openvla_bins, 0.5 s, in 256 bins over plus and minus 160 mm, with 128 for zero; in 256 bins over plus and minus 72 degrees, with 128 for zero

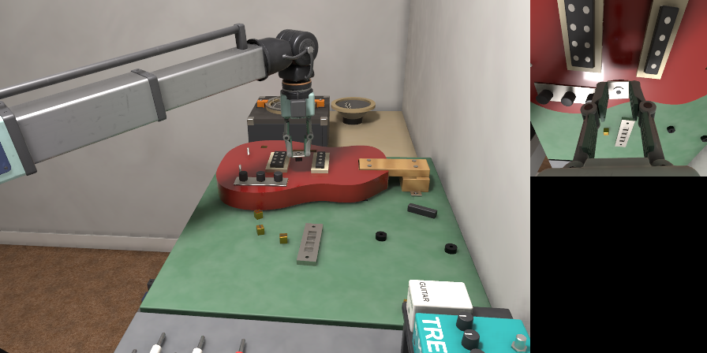R 76 -63 1068, 5 90 43, 100 -5 -2, 27. Base. Camera 526, -5 -90 -44

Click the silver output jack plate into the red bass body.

89 94 203 129 137 133 1 128 128 128
